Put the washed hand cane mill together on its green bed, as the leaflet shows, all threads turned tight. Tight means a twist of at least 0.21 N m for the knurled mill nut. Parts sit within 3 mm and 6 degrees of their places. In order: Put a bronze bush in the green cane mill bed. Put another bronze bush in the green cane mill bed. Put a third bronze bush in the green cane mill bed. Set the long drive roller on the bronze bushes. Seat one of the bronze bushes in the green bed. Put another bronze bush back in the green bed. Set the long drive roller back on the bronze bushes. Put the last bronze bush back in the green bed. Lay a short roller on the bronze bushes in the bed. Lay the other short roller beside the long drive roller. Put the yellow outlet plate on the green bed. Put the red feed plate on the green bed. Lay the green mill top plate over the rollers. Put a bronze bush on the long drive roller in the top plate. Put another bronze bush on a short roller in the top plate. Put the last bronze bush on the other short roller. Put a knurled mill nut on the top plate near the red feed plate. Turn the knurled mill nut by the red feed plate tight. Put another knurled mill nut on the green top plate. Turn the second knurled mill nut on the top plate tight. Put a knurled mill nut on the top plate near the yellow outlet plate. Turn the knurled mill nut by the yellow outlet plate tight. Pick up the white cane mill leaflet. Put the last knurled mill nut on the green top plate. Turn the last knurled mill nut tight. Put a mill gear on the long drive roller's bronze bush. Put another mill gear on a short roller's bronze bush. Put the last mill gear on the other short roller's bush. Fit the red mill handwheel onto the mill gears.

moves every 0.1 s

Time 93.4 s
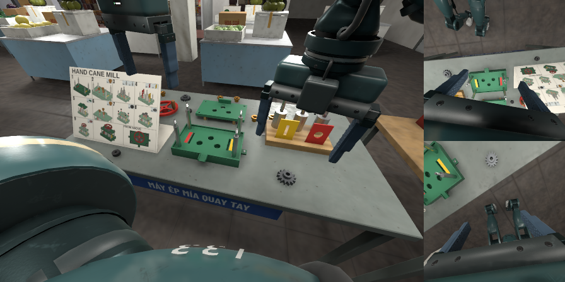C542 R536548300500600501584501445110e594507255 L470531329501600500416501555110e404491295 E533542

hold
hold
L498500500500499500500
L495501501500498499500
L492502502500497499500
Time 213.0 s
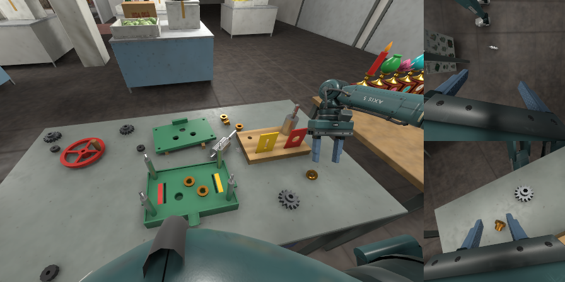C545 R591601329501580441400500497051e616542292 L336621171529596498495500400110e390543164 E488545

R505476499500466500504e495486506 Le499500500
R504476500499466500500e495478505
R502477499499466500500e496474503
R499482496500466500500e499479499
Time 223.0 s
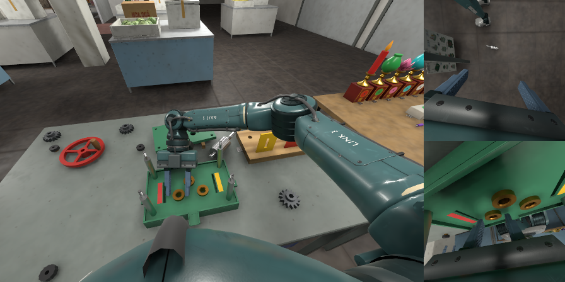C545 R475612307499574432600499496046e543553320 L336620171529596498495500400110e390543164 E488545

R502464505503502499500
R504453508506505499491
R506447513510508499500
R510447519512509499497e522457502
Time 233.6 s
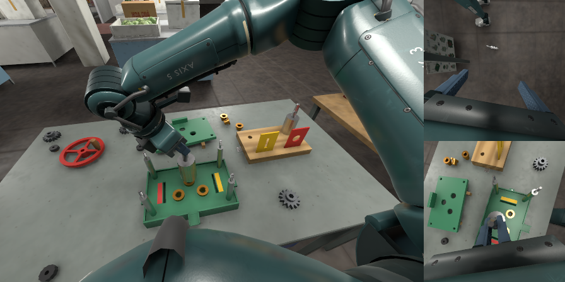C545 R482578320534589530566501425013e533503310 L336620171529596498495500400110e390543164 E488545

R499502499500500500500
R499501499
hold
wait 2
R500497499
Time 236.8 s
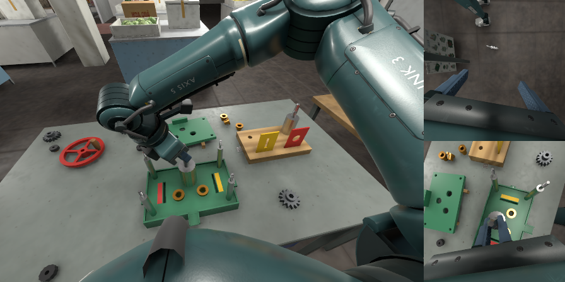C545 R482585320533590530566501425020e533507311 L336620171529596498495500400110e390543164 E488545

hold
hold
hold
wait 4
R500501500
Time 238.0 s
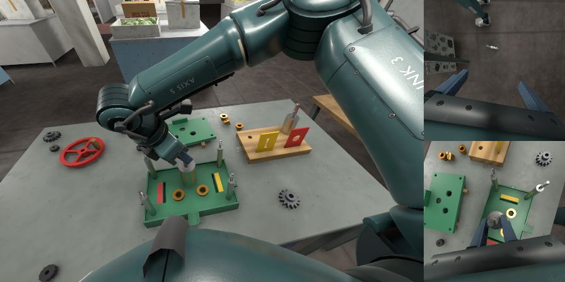C545 R482585320533590530566501425028e532507311 L336620171529596498495500400110e390543164 E488545

R500478500
R501463501
R504456503
R521469513498500502500
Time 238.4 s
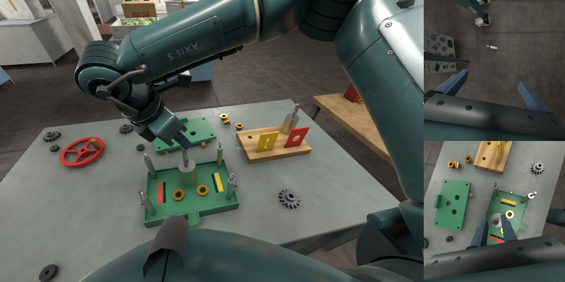C545 R483569321532590530566501425028e536501309 L336620171529596498495500400110e390543164 E488545

R539487525497500504503e550494506
R549499531496500505500e557501507
R550502531495500505500e557505504
R549502531495500505500
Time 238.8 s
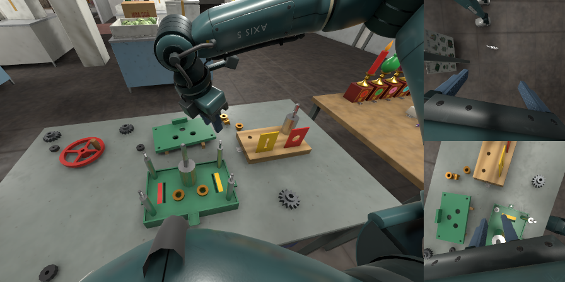C545 R504568334525594524566501425031e559500312 L336620171529596499495500400110e390543164 E488545

R550502532495500504500
R550502532495500504500
R549502531496500505503
R550501532496500505500
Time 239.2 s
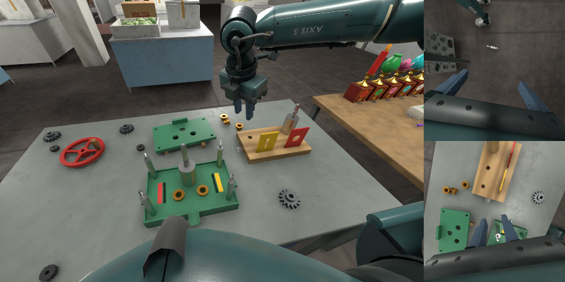C545 R526569348518597517566501425034e582507310 L336620171529596499495500400110e390543164 E488545

R549501531496500504500e533512489
R548501531496500504500e528511489
R548501531496500505500e523511491
R550501532495500505500
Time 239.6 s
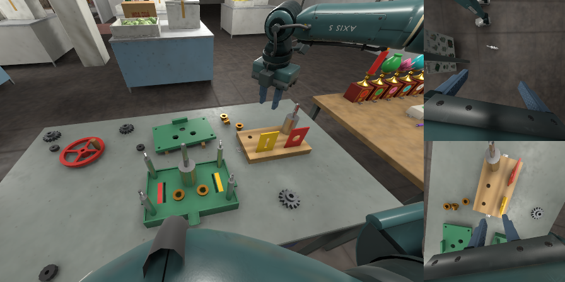C545 R544569360512599512566501425034e595512305 L336620171529596499495500400110e390543164 E488545

R550501532495500504503
R549501532496499504500
R549501532496499505500
R547501530496500504500
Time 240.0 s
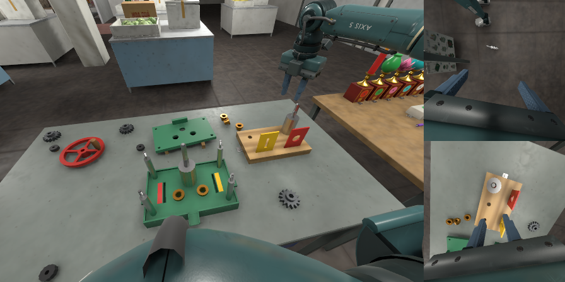C545 R569570375504600503567500425037e598517305 L336620171529596498495500400110e390543164 E488545

R542501528497500503500
R532500522498500503500
R520500514499500502500
R509500507
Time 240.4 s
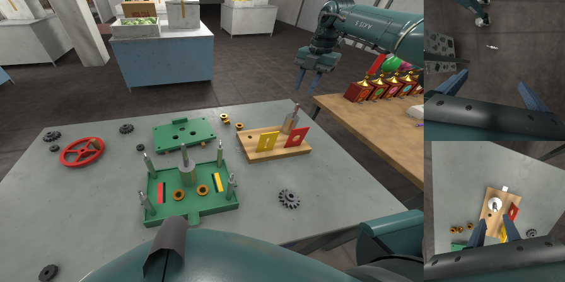C545 R582570383500600500566500425037e594521309 L336620171529596498495500400110e390543164 E488545

hold
hold
hold
hold
hold
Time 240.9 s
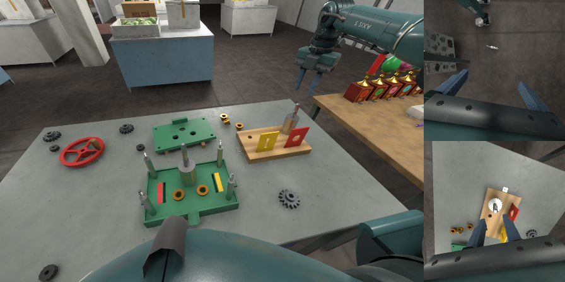C545 R582570383500600500567500425037e594521309 L336620171529596498495500400110e390543164 E488545

R500509500
R501518499
R502525499500499500500
R502526499
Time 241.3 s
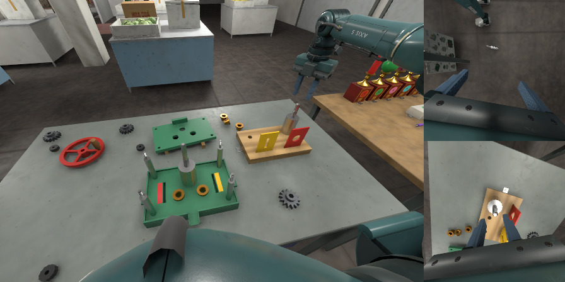C545 R582575383500600500567500425037e595524309 L336620171529596498495500400110e390543164 E488545

R501524499
R500521499
R500517500e500503501
R500514500
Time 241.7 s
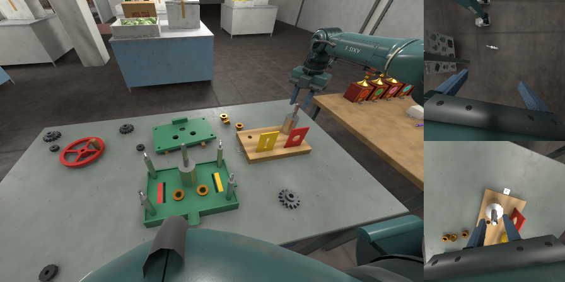C545 R582585383500600500567500426037e596527309 L336620171529596498495500400110e390543164 E488545

R499508500
hold
hold
R500499500500500500463
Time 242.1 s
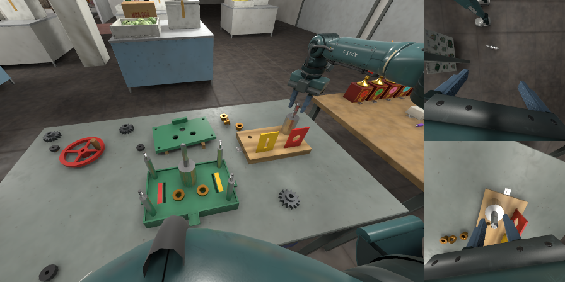C545 R582588383500600500567500426037e596527309 L336620171529596498495500400110e390543164 E488545

hold
hold
hold
hold
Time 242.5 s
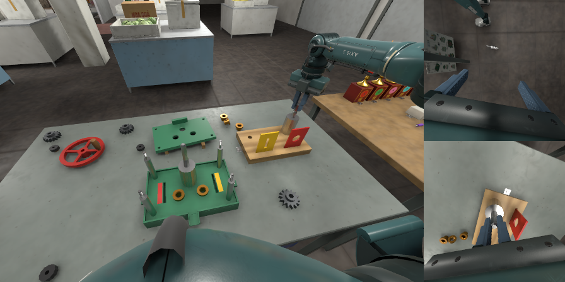C545 R582588383500600500567500426013e596527309 L336620171529596498495500400110e390543164 E488545

hold
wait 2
R500489500
R500477501
R500455501
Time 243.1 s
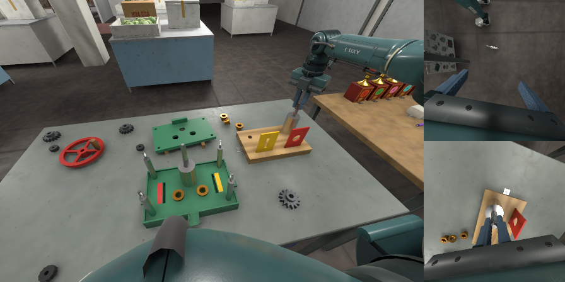C545 R582585382500600500567500426013e596526309 L335620171529596498495500400110e390543164 E488545

R496438498
R484440489501499500500
R470453477501497500500
R461462468500495500500
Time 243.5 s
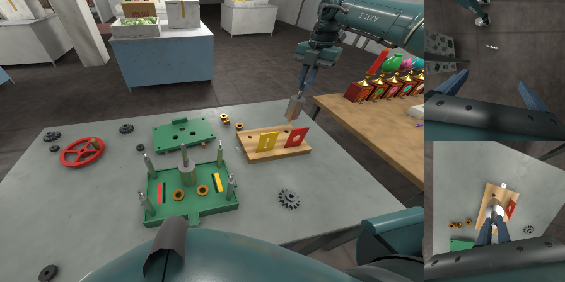C545 R576564378501600500569500427013e596517306 L336620171529596498495500400110e390543164 E488545

R458464465500495500500e508482487
R455467464500495501500e504482489
R454470464501496501500e501484492
R452475462500495500500e496485495
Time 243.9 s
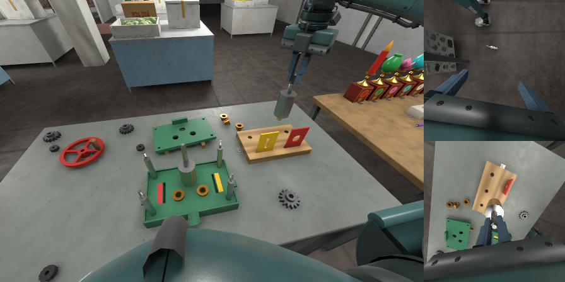C545 R557551363500600500574500432013e599510302 L336620171529596498495500400110e390543164 E488545

R452480461500495500500e493486497
R451486460500495500500e491487499
R451490460500495500500e488487502
R450494460500495500500e484487504
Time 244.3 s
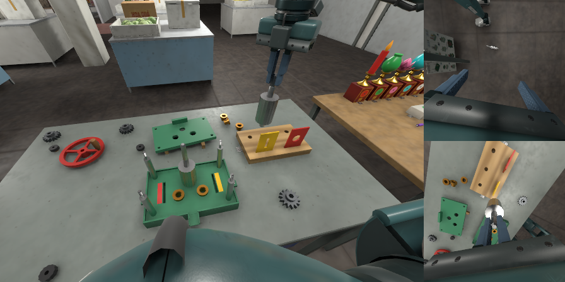C545 R537546346501600500579500438013e595505302 L336620171529596498495500400110e390543164 E488545

R450496460500495500500e480487505
R450496460500496500500e476486505
R450497460500496500500e472485506
R450501461500495500500e468486506
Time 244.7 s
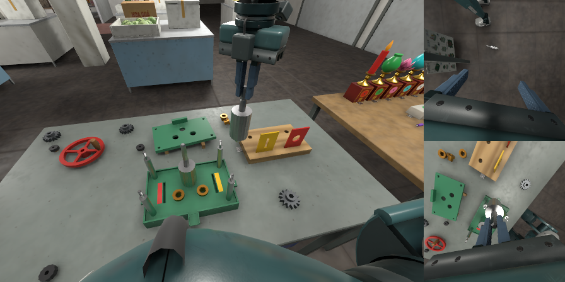C545 R515546329501600501583500444013e585499304 L336620171529596498495500400110e390543164 E488545

R452508462500495500500e466489507
R459523467500495500500e469497509
R468538474500495500500e473505512
R477547481500495500500e477512514
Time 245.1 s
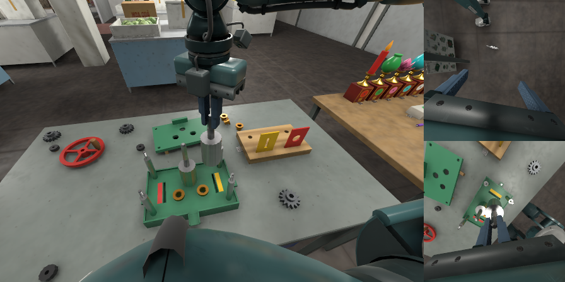C545 R498557315501600501587500450013e572498308 L336620171529596498495500400110e390543164 E488545

R483548486499495500500e480514513
R490538492e486513510
R496523497e492509506
R499509499e497504503
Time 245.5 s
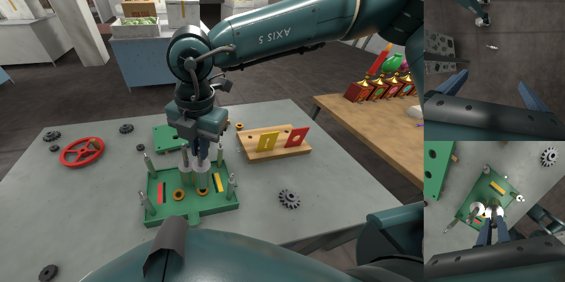C545 R493574311500600501589500454013e566503312 L336620171529596498495500400110e390543164 E488545

Re499501501
hold
R500497500
hold
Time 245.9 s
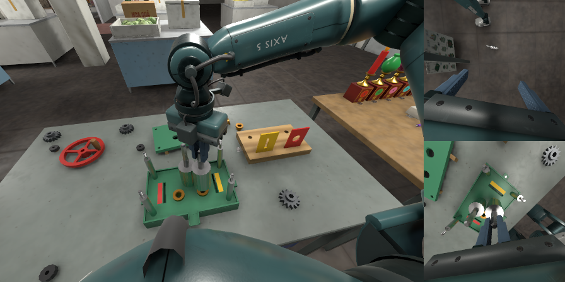C545 R493575311501600501589500454013e565504313 L336620171529596498495500400110e390543164 E488545

R500499500501499500500
R500501499
R500502499
R500502499501499500500
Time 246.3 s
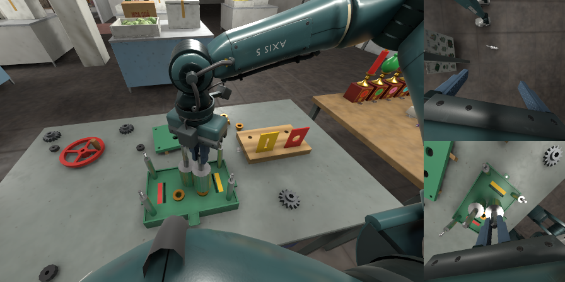C545 R493577311500600502589500455013e565505313 L336620171529596498495500400110e390543164 E488545

R500502500
R500502499
R500502499
R500500500
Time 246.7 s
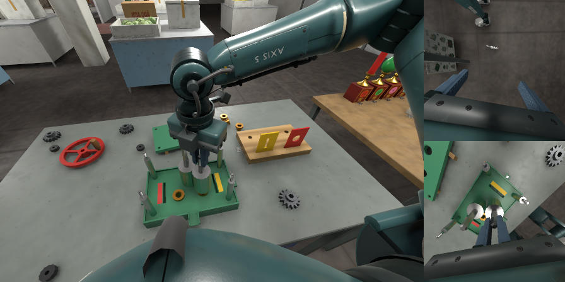C545 R493580311500600502590501456013e565506314 L336620171529596498495500400110e390543164 E488545

R500498500
hold
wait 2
R500498500
R500500500
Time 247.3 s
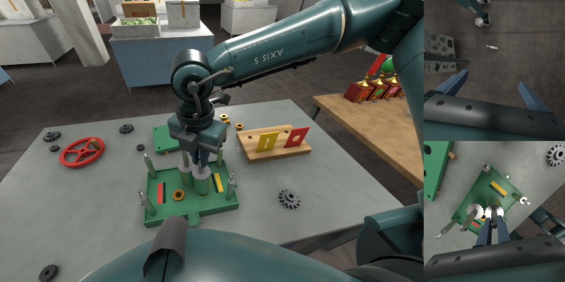C545 R492580311500600502590501456013e565506314 L336620171529596498495500400110e390543164 E488545

R500500500
R501499500
hold
hold
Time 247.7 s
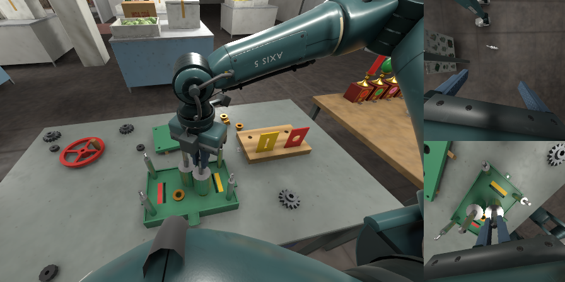C545 R493582311500600502590501456013e565507314 L336620171529596498495500400110e390543164 E488545

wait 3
R500498499
R500499500
R500500500
R500500500
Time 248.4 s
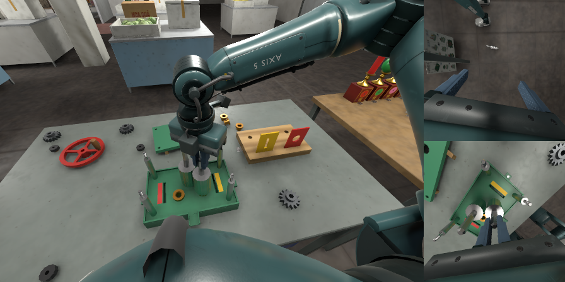C545 R493583311500600502590501456013e564507315 L336620171529596498495500400110e390543164 E488545

hold
hold
hold
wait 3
R500495500
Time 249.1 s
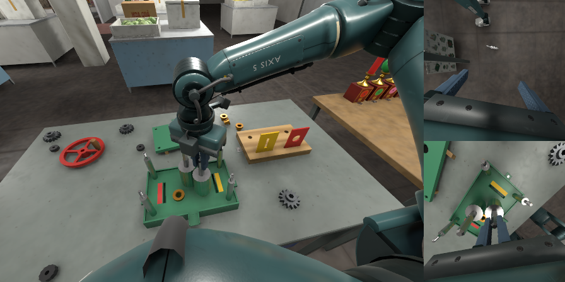C545 R493583311500600502590501456013e564507315 L336620171529596498495500400110e390543164 E488545

Re500496498
hold
hold
hold
R501498500
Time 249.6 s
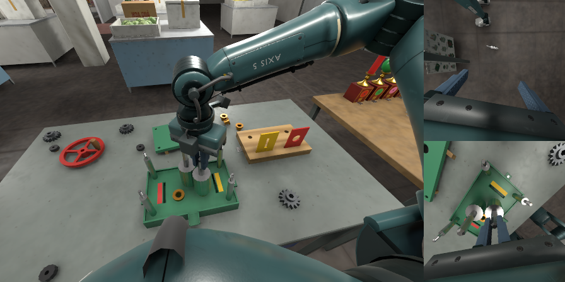C545 R492583311500600502590501456013e564507314 L336620171529596498495500400110e390543164 E488545

R501499499
R500500499
R500500500
hold
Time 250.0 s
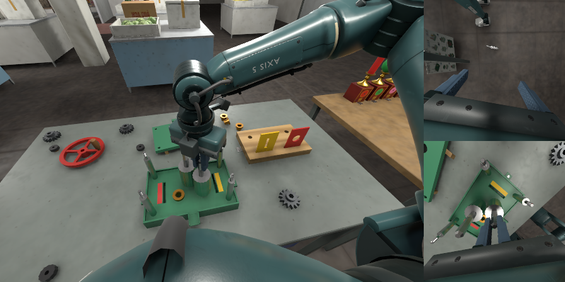C545 R493584311500600502590501456013e564507315 L336620171529596498495500400110e390543164 E488545

hold
hold
R500500500500500500515
hold
R501500499
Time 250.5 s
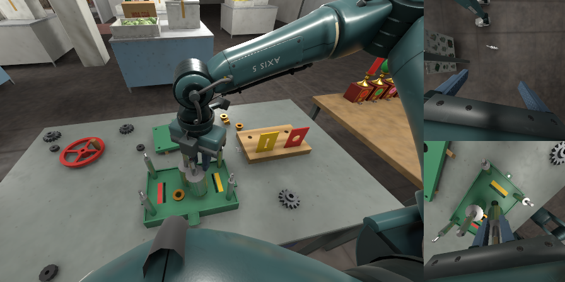C545 R492582311500600502590501456027e564507315 L336620171529596498495500400110e390543164 E488545

R500508501500500500500
hold
R500499499500500500494
hold
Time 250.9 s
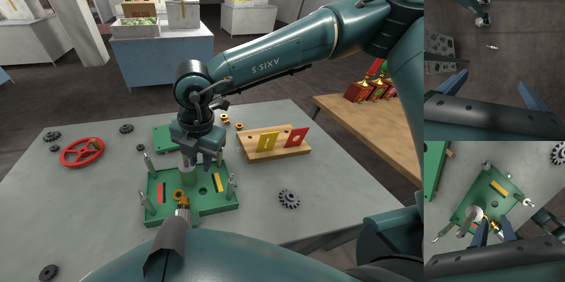C545 R492584312500600502590501456023e564508315 L336620171529596498495500400110e390543164 E488545

R500500500
hold
hold
hold
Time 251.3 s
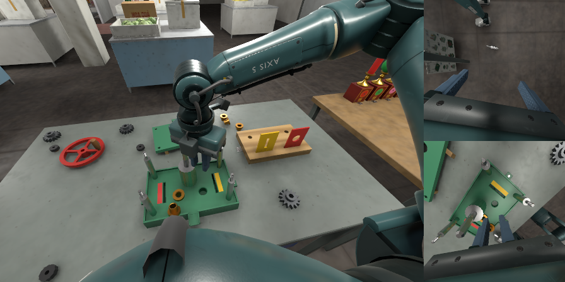C545 R492584312500600502590501456022e564508315 L336620171529596498495500400110e390543164 E488545

hold
hold
hold
hold
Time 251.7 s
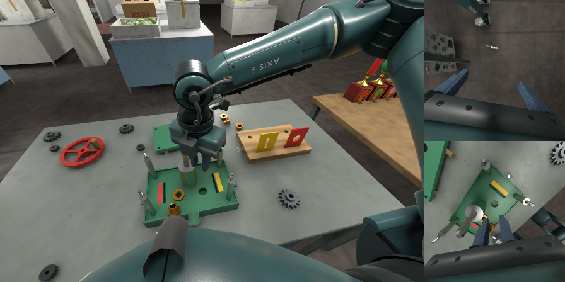C545 R492584312500600502590501456022e564508315 L336620171529596498495500400110e390543164 E488545

hold
hold
hold
R500489500500500500506
